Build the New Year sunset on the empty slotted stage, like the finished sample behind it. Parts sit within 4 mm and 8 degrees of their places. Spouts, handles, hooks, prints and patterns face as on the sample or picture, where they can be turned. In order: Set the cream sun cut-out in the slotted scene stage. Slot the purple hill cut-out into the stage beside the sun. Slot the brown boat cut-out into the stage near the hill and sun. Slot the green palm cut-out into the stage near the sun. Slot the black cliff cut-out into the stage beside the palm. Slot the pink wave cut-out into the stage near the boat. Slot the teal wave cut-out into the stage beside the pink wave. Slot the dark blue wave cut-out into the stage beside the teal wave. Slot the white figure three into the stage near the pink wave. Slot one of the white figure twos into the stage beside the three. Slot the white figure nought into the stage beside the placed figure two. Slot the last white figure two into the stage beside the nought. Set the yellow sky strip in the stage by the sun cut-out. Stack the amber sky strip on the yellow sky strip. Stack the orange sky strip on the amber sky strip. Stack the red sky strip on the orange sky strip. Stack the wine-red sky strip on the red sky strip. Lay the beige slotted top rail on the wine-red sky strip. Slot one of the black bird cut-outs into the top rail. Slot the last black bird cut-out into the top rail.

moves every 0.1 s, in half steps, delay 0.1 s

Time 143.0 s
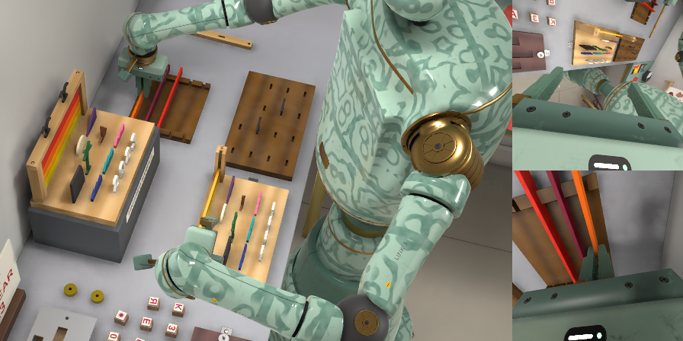C553 R465902614499600501402499522005e534828620 L506832454515577562518436575110e568800406

R578444490
R593440483
R598444471
R593448459
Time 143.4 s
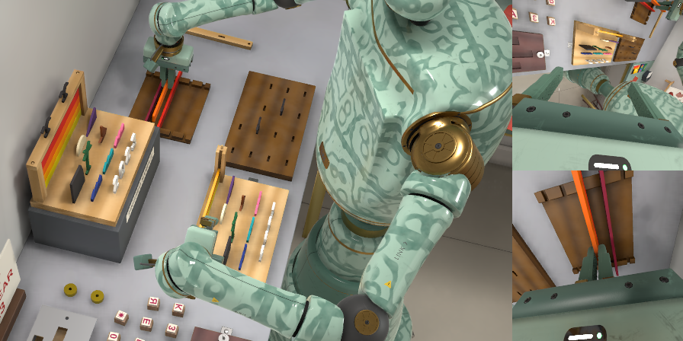C553 R482890611498600501402498522005e548828634 L506832454515577562518436575110e568800406

R591448448
R584452437
R577456428
R565458415e492506493
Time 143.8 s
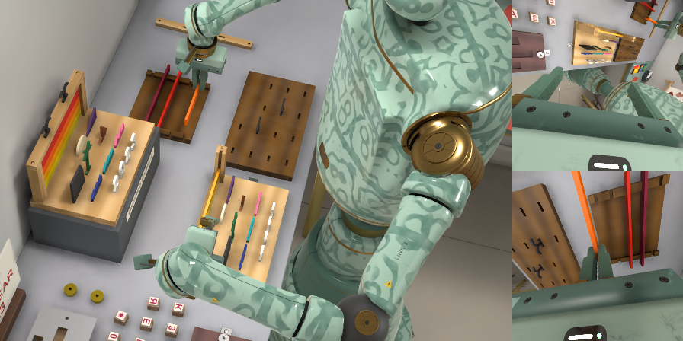C553 R501879599499600501402499522005e557823644 L506832454515577562518436575110e568800406

R555462405e477518475
R543466399e460524458
R531470392e446528442
R519476388e437528426
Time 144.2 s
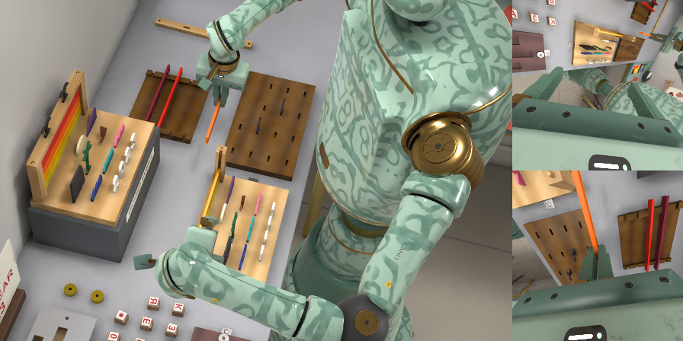C553 R512871578500600501402499522005e552826640 L506832454515577562518436575110e568800406

R510480384e432524416
R501486386e435518409
R493490385e440514402
R486494386e444506401
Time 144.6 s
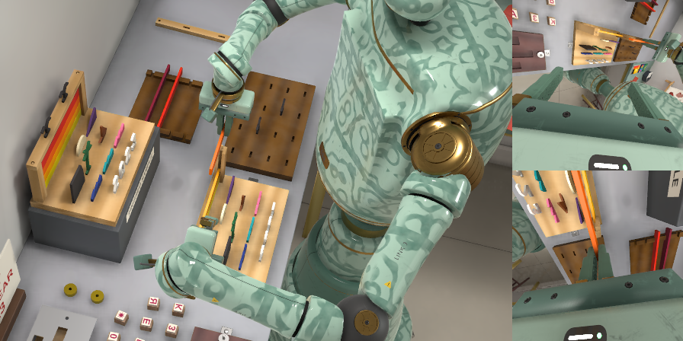C553 R514868553500600501402500522005e538831621 L506832454515577562518436575110e568800406

R479500388e448496403
R473508392
R473514403
R478520431
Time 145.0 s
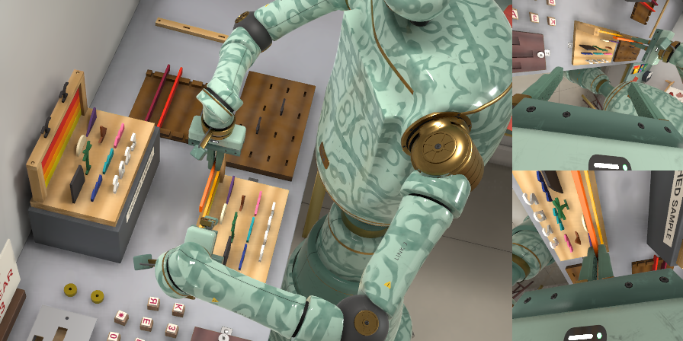C553 R509869530500600501402500522005e527831599 L506832454515577562518436575110e568800406

R486524461
R493524485
R497518497
R500512500
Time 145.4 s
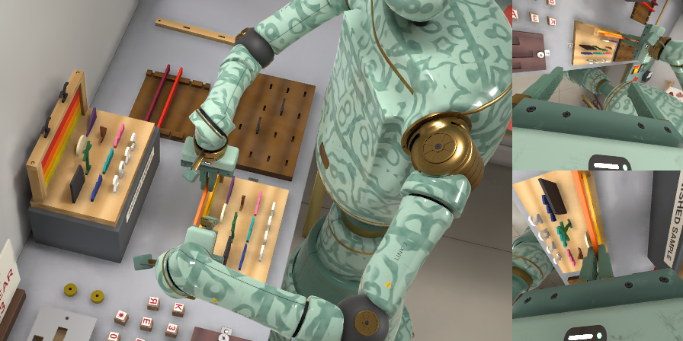C553 R506874522500600500402500522005e528833588 L506832454515577562518436575110e568800406

hold
R502502501
hold
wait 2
R500504500
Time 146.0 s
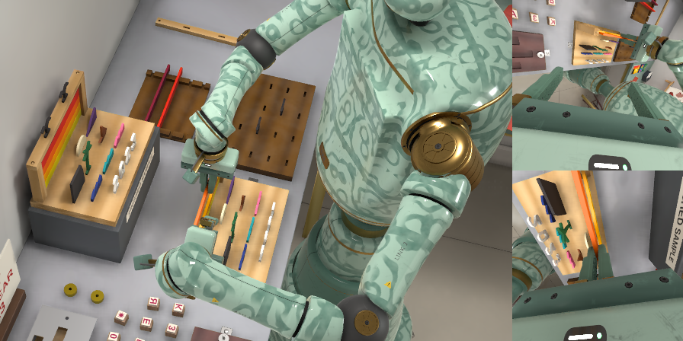C553 R506875522500600500402500522005e529834588 L506832454515577562518436575110e568800406

R500506500
R500506500
R499506502
R500506500
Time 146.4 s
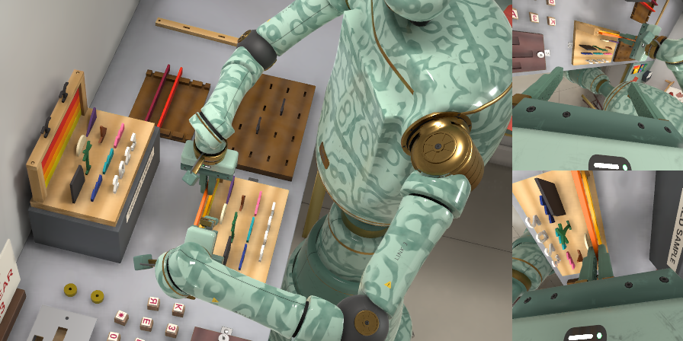C553 R506876522500600500402500522005e530834588 L506832454515577562518436575110e568800406

R502508501
R502512501
R500512500
R500508500
